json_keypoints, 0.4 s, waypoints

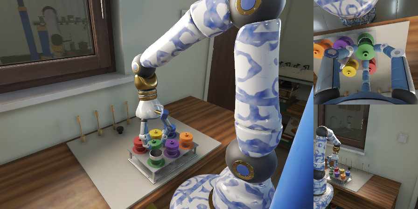R 340 73 140, -21 3 -98, 61 78 -11, 43, tips 0 -30 146, 26 15 146, -25 15 145. Base. Camera -76 410 522, 69 -59 -42, -65 -76 0
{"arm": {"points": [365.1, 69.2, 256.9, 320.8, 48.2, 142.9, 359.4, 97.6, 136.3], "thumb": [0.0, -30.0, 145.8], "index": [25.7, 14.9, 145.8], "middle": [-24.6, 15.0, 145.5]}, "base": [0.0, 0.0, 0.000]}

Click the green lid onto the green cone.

{"arm": {"points": [358.3, 69.3, 240.0, 317.1, 54.4, 125.8, 346.4, 92.1, 120.4], "thumb": [0.0, -5.0, 134.5], "index": [-5.7, -3.8, 127.7], "middle": [6.9, -2.5, 127.4]}}
